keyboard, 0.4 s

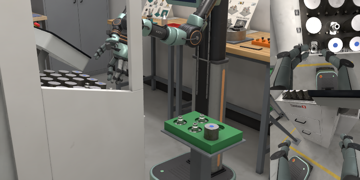R -169 528 2010, -26 57 -78, -91 12 39, 126, tips 0 -75 146, 12 74 147, -12 74 147. L -103 466 1407, -36 90 -24, -50 3 87, 33, tips 0 25 145, 12 -24 147, -12 -25 147. Base. Camera 620, -1 35 94, 100 3 0

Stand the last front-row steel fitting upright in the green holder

L> a4 f20 s5
